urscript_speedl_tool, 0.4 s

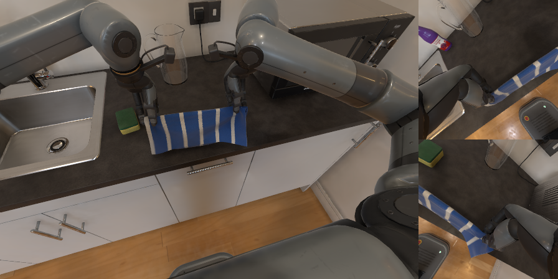R 72 366 394, 9 90 -42, -19 43 88, 0, tips 16 37 123, 24 50 125, 6 50 125, -13 47 121. L -149 364 346, 9 90 -43, 19 -44 -88, 0, tips 16 -39 124, 24 -51 125, 6 -50 126, -13 -48 121. Camera 516, 0 80 60, 100 0 0

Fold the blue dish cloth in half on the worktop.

speedl(in_tool([0.000, 0.000, 0.000, 0.00, 0.00, 0.00]), a=5) # right
rq_move(255) # right
set_thumb([0.000, 0.000, 0.000]) # right
set_index([0.000, 0.000, 0.000]) # right
set_middle([0.000, 0.000, 0.000]) # right
set_ring([0.000, 0.000, 0.000]) # right
speedl(in_tool([0.000, 0.000, 0.000, 0.00, 0.00, 0.00]), a=5) # left
rq_move(255) # left
set_thumb([0.000, 0.000, 0.000]) # left
set_index([0.000, 0.000, 0.000]) # left
set_middle([0.000, 0.000, 0.000]) # left
set_ring([0.000, 0.000, 0.000]) # left
